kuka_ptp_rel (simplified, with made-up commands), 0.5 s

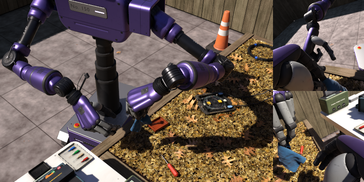R joints 63 3 -78 90 -115 47 -119, 524 363 744, -57 52 -63, 77 61 -20, 57, tips 26 40 218, 41 124 219, 11 124 219, -17 70 116, -37 69 104. L joints 4 65 17 120 101 -88 -32, 503 518 852, -13 -5 -99, -46 89 2, 0, tips 26 -69 218, 42 -89 220, 11 -91 220, -18 -76 98, -39 -73 89. Torso joints 344. Camera 1665 1085 2066, -69 -35 -63, -45 89 0

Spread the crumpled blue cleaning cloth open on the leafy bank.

R: PTP_REL {A1 -5.88, A2 -0.41, A3 3.85, A4 -6.91, A5 14.52, A6 -7.72, A7 -13.41}
R: GRIP(57.2)
L: PTP_REL {A1 16.49, A2 0.70, A3 -17.63, A4 -4.52, A5 5.36, A6 -5.85, A7 -12.28}
